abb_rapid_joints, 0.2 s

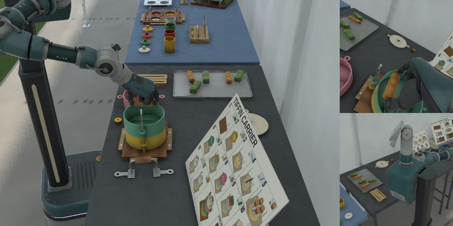R joints 92 123 -114 117 85 -33 10, 304 -474 144, 5 22 -97, 97 -25 0, 45, tips 15 4 125, 15 84 126, 6 45 63, -10 43 56, -22 42 51. Torso joints 773. Base. Camera 132 -1556 867, 19 79 -58, 97 -24 -1
MoveAbsJ [92.4,123.4,-113.7,117.3,85.2,-33.1,10.3], vmax, fine, tool0;
g_MoveTo 44.8;
Set_thumb [15.1,4.5,124.8];
Set_index [15.3,83.9,125.7];
Set_middle [6.2,44.6,62.6];
Set_ring [-10.3,43.1,56.2];
Set_little [-22.1,41.9,51.2];
Set_torso [773.4];
Set_base [0.0,0.0,0.0];

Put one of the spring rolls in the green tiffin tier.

MoveAbsJ [92.7,122.6,-116.5,116.1,84.6,-30.2,10.5], vmax, fine, tool0;
g_MoveTo 29.9;
Set_thumb [15.2,12.7,124.9];
Set_index [15.9,75.5,125.6];
Set_ring [-10.6,42.6,55.6];
Set_little [-21.5,41.1,50.8];
